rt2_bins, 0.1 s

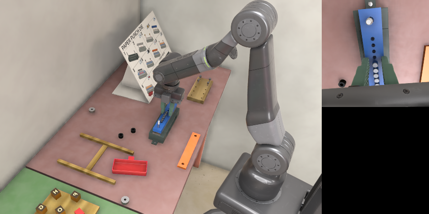R 492 -28 76, 0 0 -100, -97 -23 0, 22. Base. Camera 18 801 908, 40 -65 -65, -82 -57 7

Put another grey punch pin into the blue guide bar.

0 129 128 131 128 128 128 204 128 128 128
